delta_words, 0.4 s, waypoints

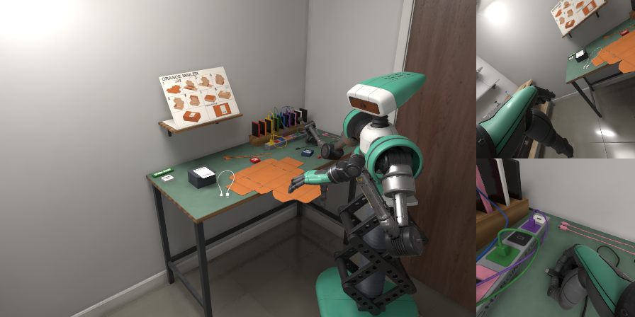R 462 915 2211, -23 92 32, 81 0 59, 2, tips 18 33 106, 18 57 108, 6 43 71, -10 40 63, -21 39 57. L 224 635 1041, -23 96 15, 81 27 -51, 96, tips 15 12 123, 21 -106 124, 4 -106 125, -13 -107 122, -28 -104 102. Base. Camera 1763, -2 42 91, 100 4 0

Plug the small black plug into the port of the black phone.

R right 7 up 6 away 5 tipaway 0 close 2t500501499i501496498m500500495r500501496l500502496 L right 0 tipaway 1
